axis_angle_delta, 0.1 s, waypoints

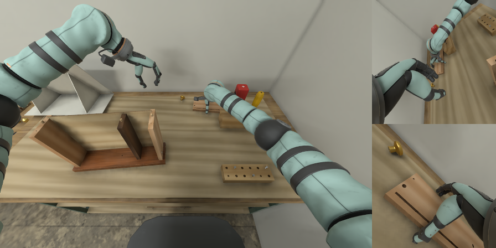R 717 -123 25, 3 0 -100, 99 -13 3, 81, tips 13 -18 99, 18 97 99, 3 97 101. L 565 131 266, 0 0 -100, -42 91 0, 30, tips 13 -18 104, 18 -60 106, 4 -60 106. Base. Head 0 42. Camera 142 1 528, 65 0 -76, 0 -100 0

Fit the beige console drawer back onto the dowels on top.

right position: 0.0 0.0 0.0; rotation: -0.50 -0.09 0.86 0.9; thumb: 0.0 1.2 0.5; index: 0.0 -1.0 0.6; middle: 0.0 -1.2 0.4
left position: 0.1 0.0 0.0; rotation: -0.35 0.93 0.10 0.3; gripper: 2.9; thumb: -0.1 0.0 0.1; index: 0.0 0.0 0.0; middle: 0.0 0.0 0.0
base: 0.0 -0.1 0.0
head: 0.2 0.0
